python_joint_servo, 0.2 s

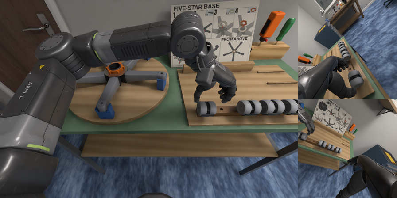R joints 126 88 -61 128 -79 104 -139, 328 -361 254, 0 0 -100, 100 0 0, 96, tips 15 -12 123, 21 106 124, 4 106 125, -13 107 122, -28 104 102. L joints 109 27 -83 103 92 -62 8, 473 -34 123, 4 2 -100, -35 94 1, 67, tips 15 -6 124, 21 -88 125, 4 -88 125, -13 -88 122, -27 -90 109. Torso joints 175. Base. Head 22 39. Camera 159 30 433, 60 29 -74, 37 -93 -7
right.servo_j([2.203, 1.539, -1.069, 2.226, -1.386, 1.817, -2.433])
right.gripper.move(0.096)
right.move_thumb(0.015, -0.012, 0.123)
right.move_index(0.021, 0.106, 0.124)
right.move_middle(0.004, 0.106, 0.125)
right.move_ring(-0.013, 0.107, 0.122)
right.move_little(-0.028, 0.104, 0.102)
left.servo_j([1.896, 0.471, -1.455, 1.803, 1.608, -1.088, 0.142])
left.gripper.move(0.067)
left.move_thumb(0.015, -0.006, 0.124)
left.move_index(0.021, -0.088, 0.125)
left.move_middle(0.004, -0.088, 0.125)
left.move_ring(-0.013, -0.088, 0.122)
left.move_little(-0.027, -0.090, 0.109)
torso.move(0.175)
base.move(0.000, 0.000, 0.000)
head.move(0.380, 0.676)

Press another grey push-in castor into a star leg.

left.servo_j([1.874, 0.479, -1.466, 1.816, 1.585, -1.071, 0.144])
left.move_index(0.021, -0.087, 0.125)
